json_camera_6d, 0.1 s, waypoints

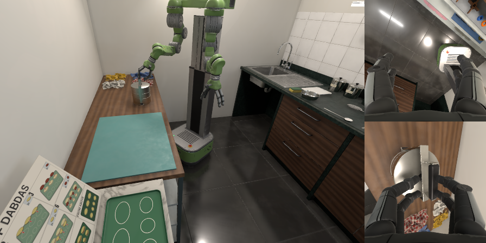R -324 -361 1443, -54 76 37, -82 -38 -42, 29, tips 19 -18 146, 18 27 147, -18 27 147, -18 -18 146. L 199 -140 1181, -3 84 54, -71 -40 58, 126, tips 18 74 147, 18 -74 147, -18 -74 147, -18 74 147. Base. Camera 708, 3 -84 -54
{"right": {"position": [-0.324, -0.361, 1.443], "rotation": [0.181, 0.532, -0.827, -0.822, -0.380, -0.424], "gripper": 0.029, "thumb": [0.019, -0.018, 0.146], "index": [0.018, 0.027, 0.147], "middle": [-0.018, 0.027, 0.147], "ring": [-0.018, -0.018, 0.146]}, "left": {"position": [0.199, -0.140, 1.181], "rotation": [-0.706, 0.364, -0.608, -0.708, -0.402, 0.581], "gripper": 0.126, "thumb": [0.018, 0.074, 0.147], "index": [0.018, -0.074, 0.147], "middle": [-0.018, -0.074, 0.147], "ring": [-0.018, 0.074, 0.147]}, "base": [0.000, 0.000, 0.000]}

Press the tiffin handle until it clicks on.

{"right": {"position": [-0.324, -0.347, 1.454], "rotation": [0.182, 0.537, -0.824, -0.833, -0.361, -0.419], "gripper": 0.014, "thumb": [0.019, -0.019, 0.146], "index": [0.018, 0.019, 0.147], "middle": [-0.018, 0.018, 0.147], "ring": [-0.018, -0.017, 0.147]}, "left": {"position": [0.198, -0.139, 1.180], "rotation": [-0.706, 0.366, -0.606, -0.707, -0.401, 0.582], "gripper": 0.126, "thumb": [0.018, 0.074, 0.147], "index": [0.018, -0.074, 0.147], "middle": [-0.018, -0.074, 0.147], "ring": [-0.018, 0.074, 0.147]}, "base": [0.000, 0.000, 0.000]}
